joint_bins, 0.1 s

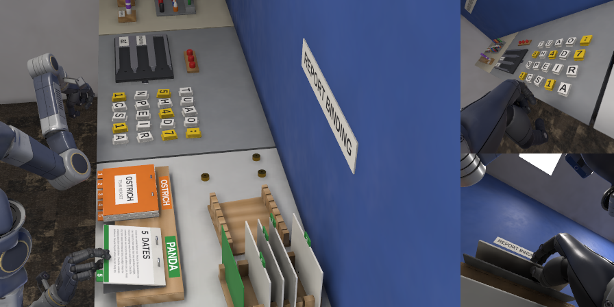R joints -30 -6 -40 61 -138 -106 126, 314 0 924, 99 -7 13, -13 -5 99, 0, tips 14 40 123, 23 54 125, 7 54 125, -10 43 56, -22 42 51. L joints 17 49 50 98 -19 -96 -35, 400 559 997, 0 -1 -100, -76 -65 0, 17, tips 17 -24 106, 17 -70 107, 6 -44 74, -10 -40 66, -22 -40 59. Torso joints 609. Base. Camera 105 -1282 2135, 32 75 -58, 92 -39 0

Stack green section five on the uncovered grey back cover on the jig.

128 128 127 128 129 127 127 0 127 123 130 128 131 129 129 131 129 128 128 128 128 128 128 128 128 128 128 128 128 128 46 128 128 128 128 128 128 128 128 128 128 128 128 128 128 128 128 128 128 128
